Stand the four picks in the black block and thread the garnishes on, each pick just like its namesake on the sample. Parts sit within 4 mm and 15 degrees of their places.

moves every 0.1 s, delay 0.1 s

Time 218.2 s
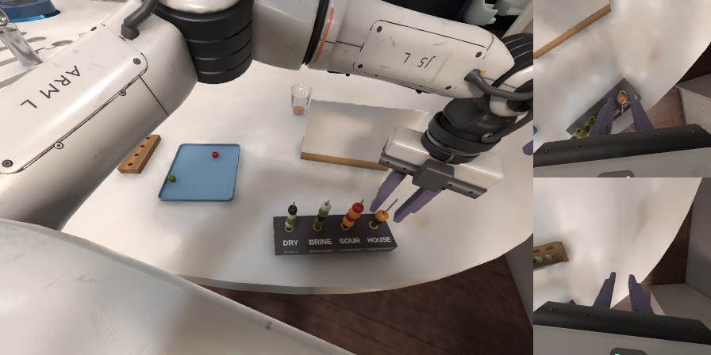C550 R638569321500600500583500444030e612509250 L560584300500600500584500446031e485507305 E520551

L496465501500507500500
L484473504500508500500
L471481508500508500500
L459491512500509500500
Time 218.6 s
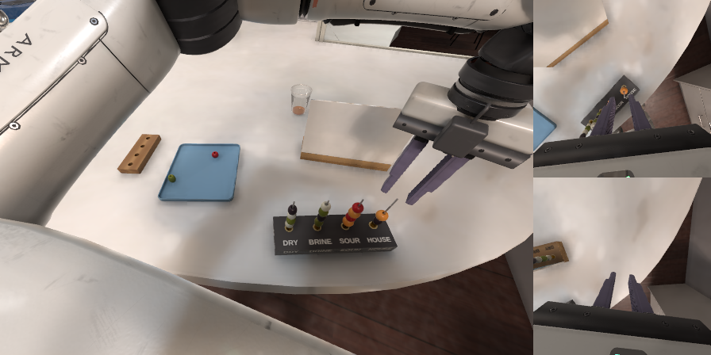C550 R637569321500600500583500444030e612509250 L555570301500600501577500437031e478501308 E520551

L451498514500510501500
L448501515500511501500
L448502515500511501500e449499514
L448504515499511501500e449501511
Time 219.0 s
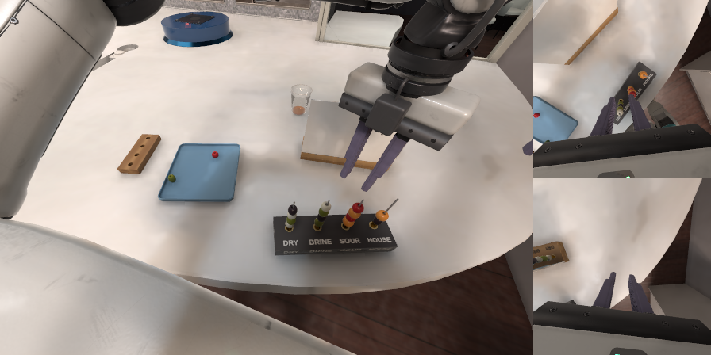C550 R638569321500600500583500444030e612509250 L534569308501600501566500425031e456499316 E520551

L447505515499511501500
L448507515500511501500
L448510515500510501500
L449512515500510501500
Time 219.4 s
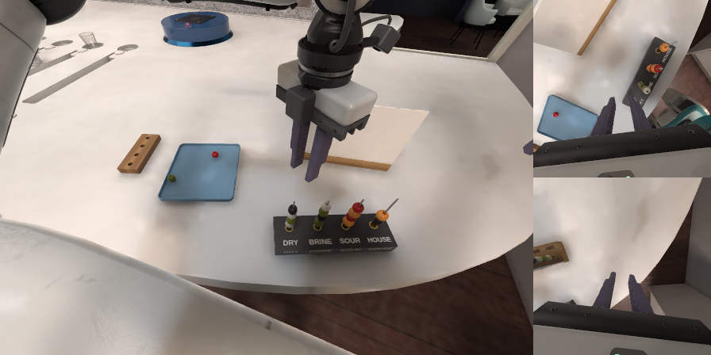C550 R638568321500600500583500444030e612509250 L512571314501600501553501415031e433503319 E520551

L449514515500511501500
L449514515499511501500
L450514515499511501500e453516489
L450514515500511501500e455515485
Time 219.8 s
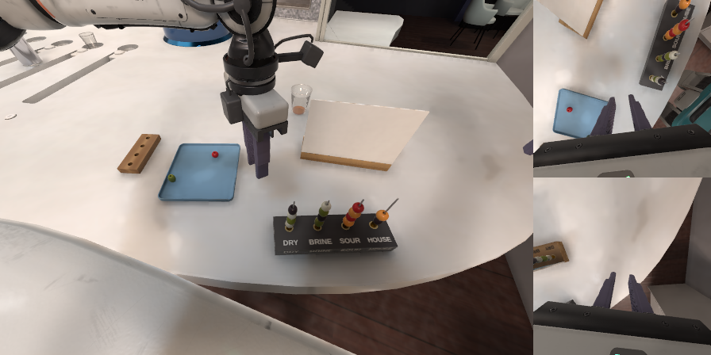C550 R638568321500600500583500444030e612509250 L489577321501600500539500408031e411510316 E520551

L450513514500510501500e456517482
L449513514500510501500e458518479
L450514514500511501500e461518477
L450514515500511501500e464518475
